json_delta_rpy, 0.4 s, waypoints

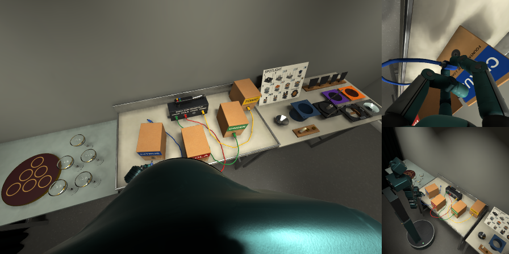R 321 170 942, 61 -6 -79, 78 -7 62, 24, tips 0 30 106, 16 9 154, -11 6 152. Base. Camera 96 -14 1709, 50 -10 -86, -20 -98 0

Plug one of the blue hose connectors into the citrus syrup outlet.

{"arm": {"position": {"x": 15.9, "y": 2.4, "z": -32.5}, "rotation": {"roll": 1.3, "pitch": 8.0, "yaw": 1.0}, "grip": 0.07, "thumb": {"thumb_x": 0.0, "thumb_y": -0.1, "thumb_z": -0.9}, "index": {"index_x": -15.2, "index_y": -9.1, "index_z": -7.3}, "middle": {"middle_x": 13.6, "middle_y": -7.6, "middle_z": -7.5}}, "base": {"forward": -0.4, "left": 0.0, "turn_left": 0.0}}
